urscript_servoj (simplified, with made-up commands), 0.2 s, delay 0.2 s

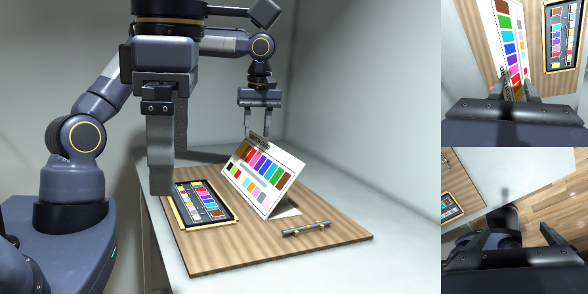R joints -36 -2 -14 97 -19 93 23, 340 -200 288, 0 0 -100, 0 -100 0, 110. L joints 42 33 57 78 -46 88 -71, 498 332 174, 0 -1 -100, -100 -7 0, 41. Torso joints 431. Base. Camera 385 -518 406, 2 95 -31, 100 -1 4
right: servoj([-0.6370, -0.0296, -0.2424, 1.6909, -0.3297, 1.6167, 0.4029])
right: rq_move(0)
left: servoj([0.7362, 0.5694, 0.9952, 1.3659, -0.8072, 1.5379, -1.2344])
left: rq_move(160)
set_torso([0.431])
set_base([0.000, 0.000, 0.0000])

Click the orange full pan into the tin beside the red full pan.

left: servoj([0.6312, 0.7812, 0.9151, 0.9420, -0.9425, 1.6597, -1.6180])
set_base([0.000, 0.000, -0.0004])
